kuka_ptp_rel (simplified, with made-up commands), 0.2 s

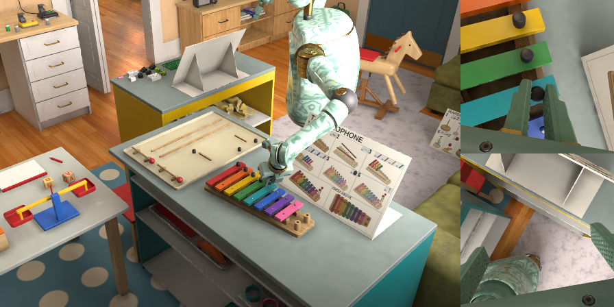R joints 57 127 -19 138 -84 85 -175, 327 -363 382, 41 -2 -91, -2 -100 1, 110. L joints 96 113 -109 79 -83 92 -142, 232 642 85, 17 -46 -87, -94 -34 0, 14. Torso joints 286. Base. Camera 258 2058 1127, 7 -83 -55, -100 -8 0

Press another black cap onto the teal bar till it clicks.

L: PTP_REL {A1 0.23, A2 -0.46, A3 -1.36, A4 -0.42, A5 0.94, A6 -1.23, A7 -0.12}
L: GRIP(0.0)
